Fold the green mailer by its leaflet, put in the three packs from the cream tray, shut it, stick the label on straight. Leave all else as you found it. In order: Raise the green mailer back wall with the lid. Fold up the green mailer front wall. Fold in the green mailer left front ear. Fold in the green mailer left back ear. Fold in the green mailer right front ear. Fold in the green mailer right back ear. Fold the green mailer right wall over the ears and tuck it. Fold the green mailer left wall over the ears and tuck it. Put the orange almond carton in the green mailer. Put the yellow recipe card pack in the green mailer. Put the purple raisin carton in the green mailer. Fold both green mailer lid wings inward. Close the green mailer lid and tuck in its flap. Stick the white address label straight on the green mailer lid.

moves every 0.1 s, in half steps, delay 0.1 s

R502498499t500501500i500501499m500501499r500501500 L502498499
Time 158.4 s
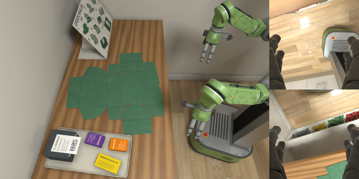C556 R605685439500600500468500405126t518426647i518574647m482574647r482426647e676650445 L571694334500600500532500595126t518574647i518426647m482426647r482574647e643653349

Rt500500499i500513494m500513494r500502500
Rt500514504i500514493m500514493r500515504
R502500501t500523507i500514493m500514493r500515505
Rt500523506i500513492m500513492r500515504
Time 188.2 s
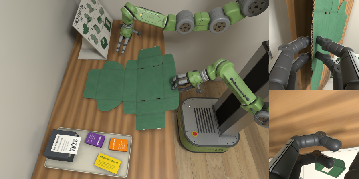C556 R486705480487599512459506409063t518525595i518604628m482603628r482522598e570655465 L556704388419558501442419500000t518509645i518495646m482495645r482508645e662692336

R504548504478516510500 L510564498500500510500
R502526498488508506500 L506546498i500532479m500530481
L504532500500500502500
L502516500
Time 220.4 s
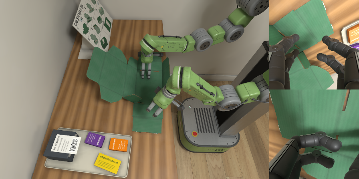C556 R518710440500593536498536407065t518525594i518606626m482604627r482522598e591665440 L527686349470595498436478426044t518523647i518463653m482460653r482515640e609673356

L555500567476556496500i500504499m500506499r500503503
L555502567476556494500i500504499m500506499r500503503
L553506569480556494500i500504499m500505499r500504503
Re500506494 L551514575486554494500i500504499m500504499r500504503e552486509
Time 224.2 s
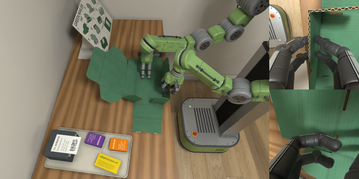C556 R518710440500593536498536407065t518525594i518606626m482604627r482522598e591666440 L546704384486599501401486507001t518507647i518490648m482489647r482510646e622673363

L484498502500500492500i500500499r500495500
L484496502500500490500r500495500
R506510508512500498500 L484496502500500490500t500495498i500508497m500506498r500495498
R506500510512502498500 L484496502500500492500t500487493i500522490m500520491r500483490
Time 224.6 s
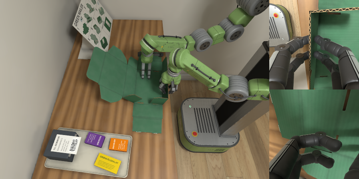C556 R518710440500593536498536407065t518525594i518606626m482604627r482522598e591666440 L543704385493600501400493507001t518506646i518489647m482489646r482506647e616670364

R508486512510504498500 L484494502500500492500t500479488i500533481m500531482r500472481
R510468514510506500500i500498502m500499501 L484494502498500492500t500478486i500534479m500532480r500470479
R516452524504506506500i500502498 L490494502498500492500r500471480
R527438541496504514500m500503497 L498496500500500496500
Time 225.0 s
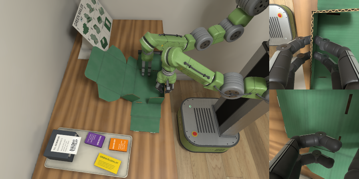C556 R520704443500592538494538408060t518525594i518601630m482602630r482522598e592663441 L539703385500600500400500507000t518505645i518492646m482491645r482504645e610665366

R539436559488502522500 Lr500472481
R549436571485500526500m500501499
R563450573486498524500
R579472568488498518500
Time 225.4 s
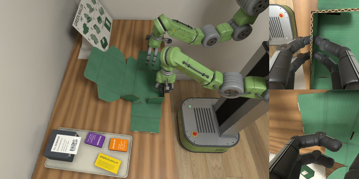C556 R529692456483594529488527404063t518525594i518603628m482603628r482522598e608667450 L540703385500600500400500507000t518505645i518492646m482491645r482504645e610665366

R593494558490498512500
R601506552490498508500e611522526 Le498502500
R599522538490498500500e600514518
R594538520490500490500e580510508 L502500500
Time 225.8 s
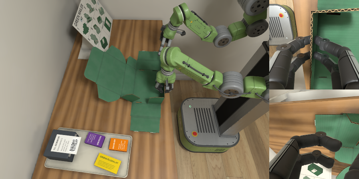C556 R549692467476595521489519402063t518525594i518603628m482604628r482522598e630672456 L540703385500600500400500507000t518505645i518492646m482491645r482504645e610665366

R572548505492500482500e552508503
R538550495498500482500e520504500
R516542494500500486500e502504500
R506522496
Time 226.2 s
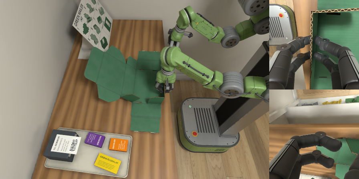C556 R559702467486597518491517402063t518525594i518603628m482603628r482522598e637674456 L540703385500600500400500507000t518505645i518492646m482491645r482504645e610666366

R504504498500500498500
hold
hold
hold
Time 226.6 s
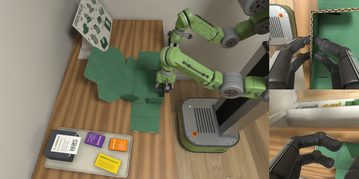C556 R559703467487598518491517402063t518525594i518603628m482603628r482522598e637674456 L540703385500600500400500507000t518505645i518492646m482491645r482504645e610666366

hold
L502498498
Lt500479487r500473482
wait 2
R492510500504502496500
R482522500508502490500
R466524503510502488500 L502500498
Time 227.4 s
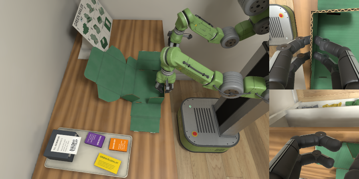C556 R558705467490597520490519402063t518525594i518603628m482603628r482522598e634674456 L540703385500600500400500507000t518505645i518492646m482491645r482504645e610665366

R452518503508502490500
R444504499504500490500
R440494493502500490500
R440488485500500490500m500500501
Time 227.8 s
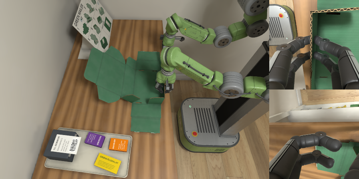C556 R547707467499597524492524403063t518525594i518603628m482603628r482522598e619670455 L540703385500600500400500507000t518504645i518492646m482492645r482505645e610665365

R440490479498500492500m500498502 Li500534478r500471482
R441492473498500492500m500498502
R443494469500500494500m500500501 Lm500527482
R449496463500500494500m500503498
